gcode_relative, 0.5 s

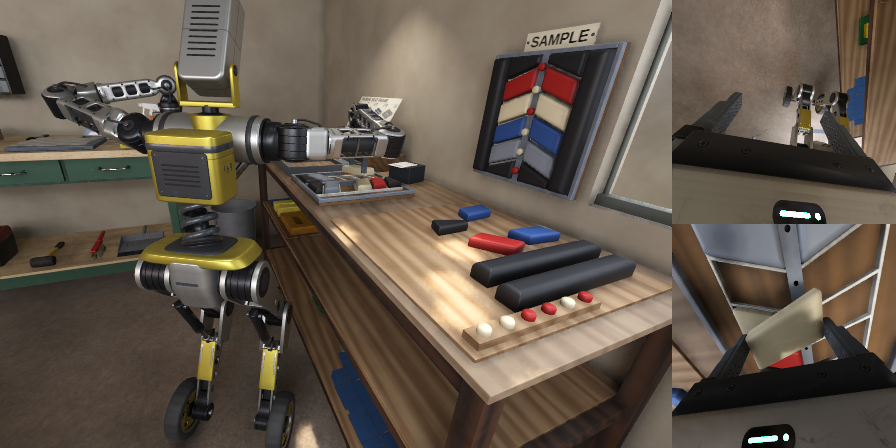R 455 -367 90, -6 -3 -100, 86 51 -6, 99. L 302 296 158, 0 0 -100, 0 -100 0, 110. Base. Camera -777 -447 364, 91 12 -39, 14 -99 3

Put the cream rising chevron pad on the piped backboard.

T1 G91 G1 X72.6 Y33.6 Z-11.1 A-0.5 B0.4 C-0.3 S88.7
